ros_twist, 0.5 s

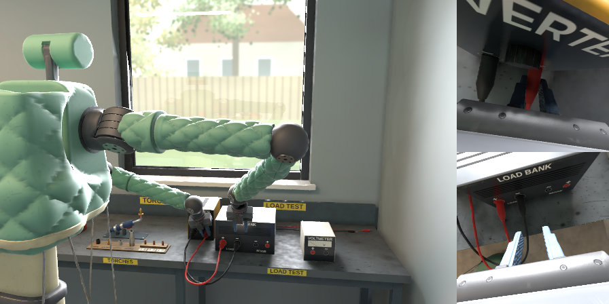R 537 -531 172, 45 8 -89, 17 -99 0, 35. L 711 -297 52, 47 -11 -87, 16 -96 21, 21. Base. Camera -910 -940 762, 94 30 -16, 31 -95 0

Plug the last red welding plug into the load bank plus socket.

right_twist: {linear: {x: -0.002, y: 0.000, z: 0.001}, angular: {x: 0.00, y: 0.00, z: 0.00}}
right_gripper: {position: 0.035}
left_twist: {linear: {x: 0.003, y: -0.002, z: 0.003}, angular: {x: -0.01, y: 0.00, z: 0.00}}
left_gripper: {position: 0.035}
cmd_vel: {linear: {x: -0.001, y: 0.000}, angular: {z: -0.001}}
